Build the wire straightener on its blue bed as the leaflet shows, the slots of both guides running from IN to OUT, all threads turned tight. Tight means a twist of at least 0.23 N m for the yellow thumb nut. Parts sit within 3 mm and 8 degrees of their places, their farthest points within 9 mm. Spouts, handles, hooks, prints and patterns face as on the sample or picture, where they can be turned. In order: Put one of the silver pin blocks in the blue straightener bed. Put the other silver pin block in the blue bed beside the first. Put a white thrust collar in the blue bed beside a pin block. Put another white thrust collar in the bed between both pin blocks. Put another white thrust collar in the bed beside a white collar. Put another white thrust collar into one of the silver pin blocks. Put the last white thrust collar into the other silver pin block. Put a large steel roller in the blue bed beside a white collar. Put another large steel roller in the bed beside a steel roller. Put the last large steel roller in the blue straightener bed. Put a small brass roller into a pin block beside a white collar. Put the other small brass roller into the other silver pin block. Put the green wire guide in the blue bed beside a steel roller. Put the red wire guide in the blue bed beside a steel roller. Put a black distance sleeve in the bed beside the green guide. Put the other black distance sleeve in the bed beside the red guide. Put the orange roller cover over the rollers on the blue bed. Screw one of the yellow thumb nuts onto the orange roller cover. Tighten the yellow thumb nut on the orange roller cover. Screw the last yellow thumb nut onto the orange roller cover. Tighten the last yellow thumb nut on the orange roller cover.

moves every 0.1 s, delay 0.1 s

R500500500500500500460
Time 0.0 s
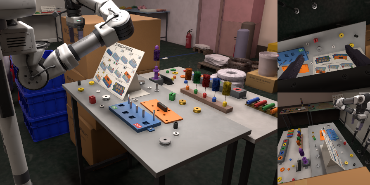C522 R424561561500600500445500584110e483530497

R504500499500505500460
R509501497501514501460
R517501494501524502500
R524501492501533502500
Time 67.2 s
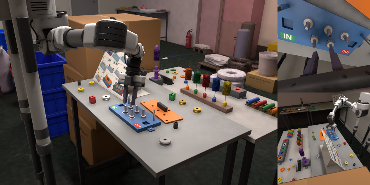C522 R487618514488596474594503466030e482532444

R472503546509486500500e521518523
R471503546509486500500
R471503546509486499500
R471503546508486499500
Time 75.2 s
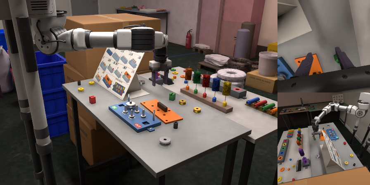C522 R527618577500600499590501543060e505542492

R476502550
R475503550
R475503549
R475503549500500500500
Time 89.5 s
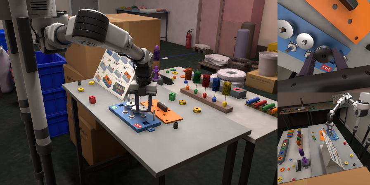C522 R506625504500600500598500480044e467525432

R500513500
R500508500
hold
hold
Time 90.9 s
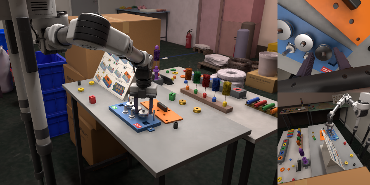C522 R507623504500600500598500480052e467524432

R522474508500505500500
R537488513500509500500
R547500517500511500500
R551504518500512500500
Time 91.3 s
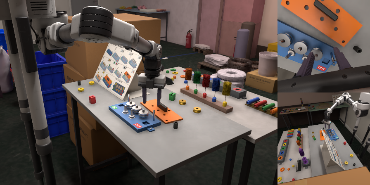C522 R521617509500600500595500469052e474523438

R551504519500512500500
R550504518500512500500
R550504518500512500500
R551504518500512499500
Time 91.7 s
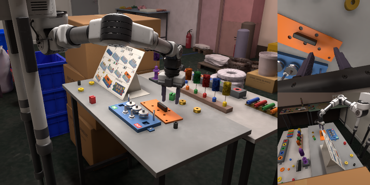C522 R542618516499600500588501452052e487529450

R550504518500512499500
R550504518500512499500
R547508517500511499500
R541515515500509499500
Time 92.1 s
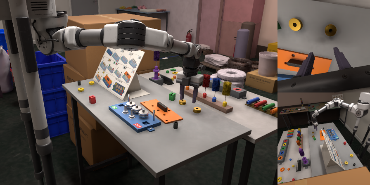C522 R563621524499600500578500438052e497536466

R529519510500506499500
R515519504
R505514500499501499500
hold
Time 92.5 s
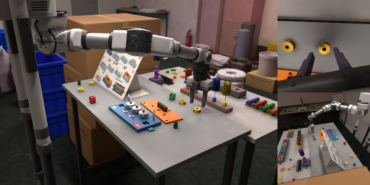C522 R571628526500600499575500434052e501542474

R500502501500500500500
hold
R500500500
R500503499
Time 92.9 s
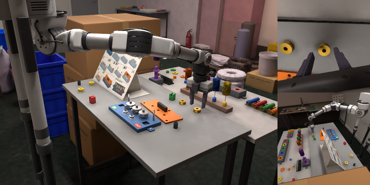C522 R571628527499600499575500434052e501543474

R501509499
R501515500
R500516500
R500513500500500500490
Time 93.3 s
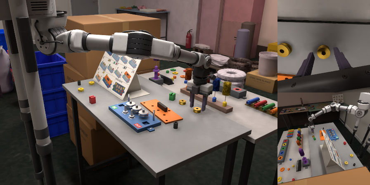C522 R571633526499600499575500434052e501546475

R500508500
hold
R500501500
R500500500500500500460
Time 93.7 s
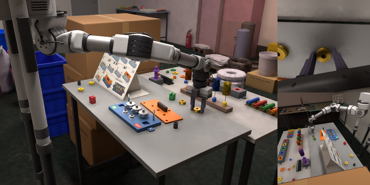C522 R571635526499600499575500434042e501547475

R500500500500500500460
R500500500500500500490
R500500500500500500490
R500498500500500500490
R499490500
R496480499
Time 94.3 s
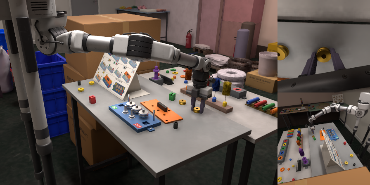C522 R571635526499600499575500434035e501546475

R485472498
R473470496
R461476495
R452485493
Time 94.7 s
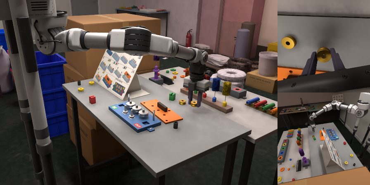C522 R563624525500600499575499434035e497536466

R448492492
R447494492
R447494493
R447495493
